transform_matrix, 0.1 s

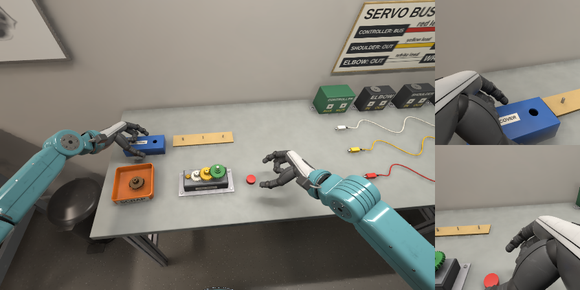R 440 -165 832, 21 67 -71, 95 -31 0, 41, tips 15 8 124, 15 85 125, 6 43 74. L 604 198 794, 0 -67 -74, -100 0 0, 51, tips 15 -2 124, 15 -91 125, 6 -43 74. Base. Camera 151 -7 1334, 62 -5 -79, -9 -100 0
right matrix: 0.219 0.952 0.215 0.440 0.672 -0.307 0.674 -0.165 0.708 -0.004 -0.707 0.832; gripper: 0.041; thumb: 0.015 0.008 0.124; index: 0.015 0.085 0.125; middle: 0.006 0.043 0.074
left matrix: 0.002 -1.000 0.001 0.604 -0.744 -0.002 -0.669 0.198 0.669 0.000 -0.744 0.794; gripper: 0.051; thumb: 0.015 -0.002 0.124; index: 0.015 -0.091 0.125; middle: 0.006 -0.043 0.074
base: 0.000 0.000 0.000

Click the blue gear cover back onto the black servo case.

right matrix: 0.238 0.943 0.233 0.440 0.664 -0.334 0.669 -0.175 0.709 -0.004 -0.705 0.817; middle: 0.006 0.044 0.074
left matrix: 0.003 -1.000 0.002 0.604 -0.744 -0.004 -0.668 0.198 0.668 0.000 -0.744 0.794; gripper: 0.050; thumb: 0.015 -0.002 0.125; index: 0.015 -0.092 0.125; middle: 0.006 -0.044 0.074
